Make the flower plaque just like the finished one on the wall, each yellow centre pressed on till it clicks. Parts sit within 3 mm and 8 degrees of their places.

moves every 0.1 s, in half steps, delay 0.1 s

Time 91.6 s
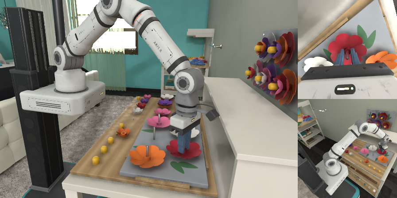C519 R531589379500600500434500425021e457468425

hold
R436540541
R436524541
R436500541
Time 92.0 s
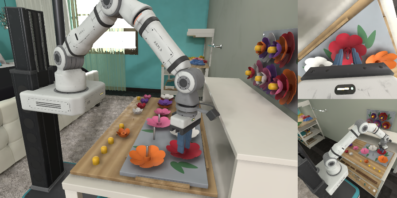C519 R531589379499600500434499425027e457468426

R439470546511500512500
R442456556511498512500
R453474587510494513500
R459508618511490515500
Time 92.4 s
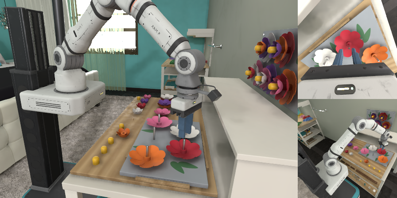C519 R532574382501600500434500424027e453460429

R465530635511488515500
R463532636508488514500
R461532633507488512500
R462530630507488512500
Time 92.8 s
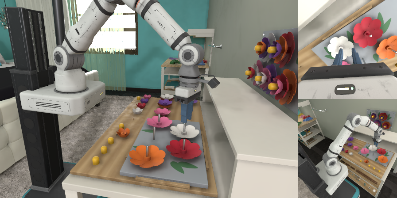C519 R537572404500600499441499419027e454455440

R461532629508486514500
R461530626506486515500
R460530624505488513500
R459530622505488513500
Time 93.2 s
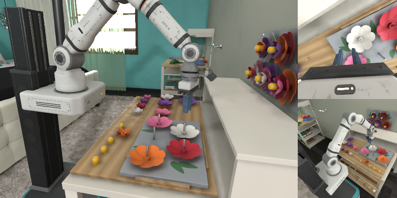C519 R542572426500600499449499414027e456452451

R458528621505488513500
R459528618503488514500
R457528614503488514500
R458530612502488515500
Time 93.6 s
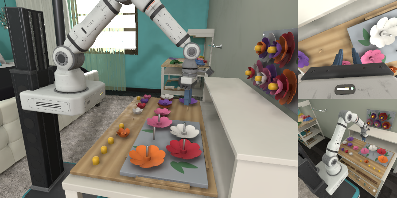C519 R547572449500600499457499410027e458451462

R457530610502488515500
R456530608502488515500
R455530606502488515500
R454532605500488516500
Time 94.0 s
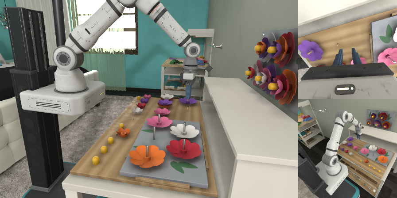C519 R551572472500600500465500406027e461452473

R455532602499488514500
R452534597497486515500
R448536590498484517500
R445544582498482517500
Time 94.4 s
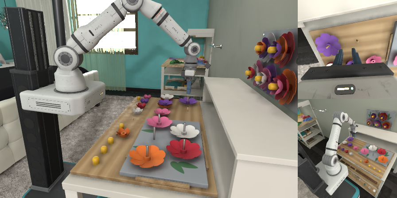C519 R556573494500600499475499403027e464456484

R442564572
R439586563496496516500
R433594536
R425590506495500519500
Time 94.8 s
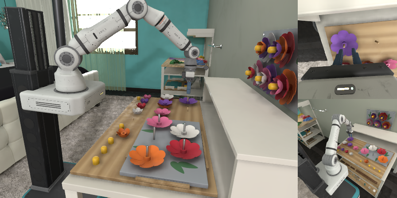C519 R560580512500600500482499402027e468464493

R421570487
hold
hold
hold
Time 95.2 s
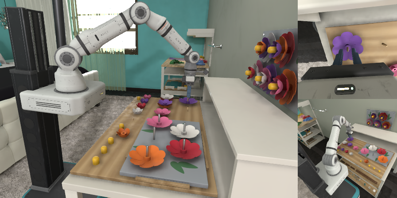C519 R561585513500600500482500402027e471468496

hold
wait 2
R415542480
hold
hold
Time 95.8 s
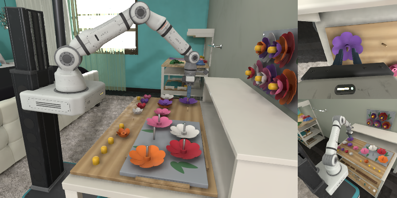C519 R561585513500600500482500402027e471468495

hold
R414558482
R412574483
R412584483
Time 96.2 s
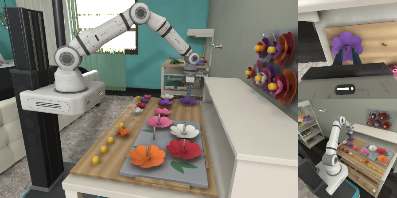C519 R561587513500600500482500402027e471469495

R412582483
R411568482
hold
hold
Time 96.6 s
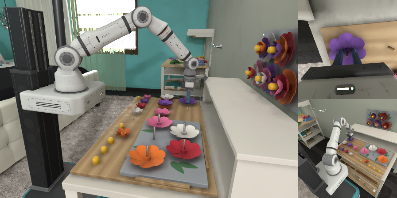C519 R560593513500600500482500402027e474473496

R413544481495500519485
R414544482
hold
hold
R411544482
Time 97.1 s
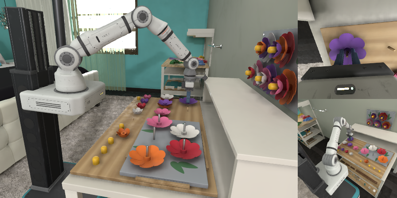C519 R560593513500600500482500402021e474473496

hold
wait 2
R414522482
R416494481
R417460483
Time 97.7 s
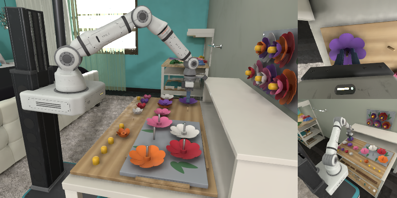C519 R561592513500600500482500402021e473472496

R415444477
R401464444495500519500
R386496409496502516500
R382518390497504515500
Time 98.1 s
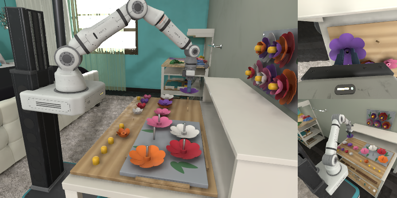C519 R559575510500600500482500402021e467462493

R383526392
R385530395497502515500
R388528396
R390528397499502514500
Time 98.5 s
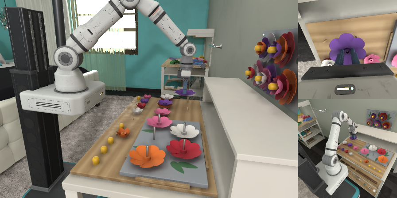C519 R549573488500600500480500402021e460452482

R394528399499504514500
R396526403500504512500
R397522405
R398522406501502511500
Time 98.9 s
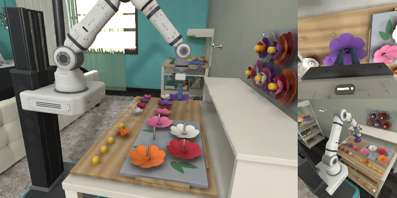C519 R539573466500600500478500403021e454446471

R403522408
R406520409501502511500
R407520410501504511500
R410518411
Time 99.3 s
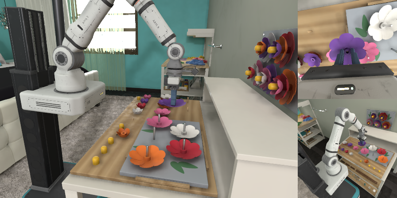C519 R529573444500600500476500403021e448443461

R414516411502502508500
R416516410504504507500
R419516411504504507500
R423516413503502505500
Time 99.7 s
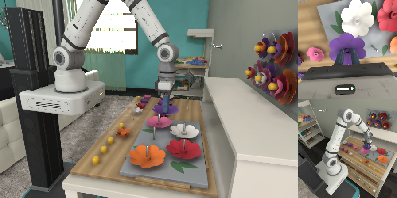C519 R518573422500600500474500403021e443442451

R426516418503502505500
R436520437
R450524462
R465520488
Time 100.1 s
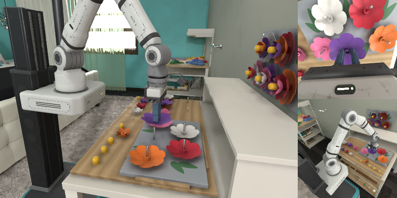C519 R509574403500600500472500404021e440443441

R472514504
hold
hold
hold
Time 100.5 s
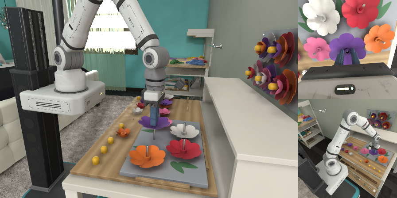C519 R507575399499600500472500404021e440444439

hold
R476510514
hold
R476512514
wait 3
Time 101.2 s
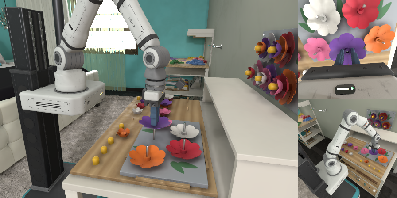C519 R508575400499600500472500404021e440444439

R474516515
R474522515
R473526513
R475526512
R475532512
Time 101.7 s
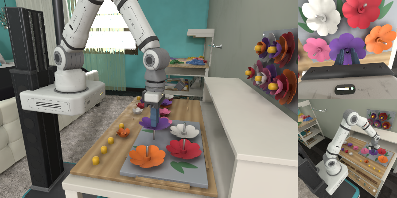C519 R507577400499600500472500404021e441445439

R475538512
R473544513
R476542514504500502500
R476542514
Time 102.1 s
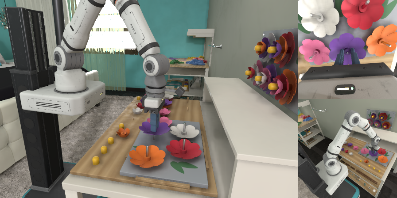C519 R507582400499600500472500404021e443448437

R476542514
R475538512
R475530512
hold
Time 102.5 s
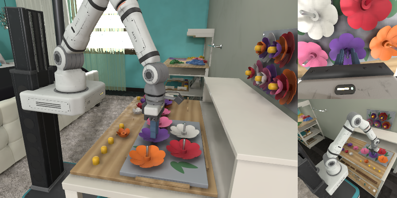C519 R507589400500600500472500404021e446451435

R476512514
hold
hold
R474512515505500504510
R474512515505500504506
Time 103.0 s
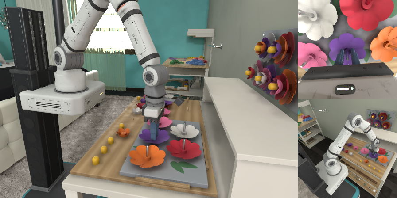C519 R508590400500600500472500404021e447452435

hold
hold
R473506513
R473488513
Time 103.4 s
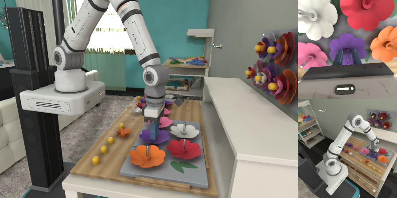C519 R507590400500600500472500404027e447452435

R474464515
R475438521
R478426534505496504540
R480452566505488504540
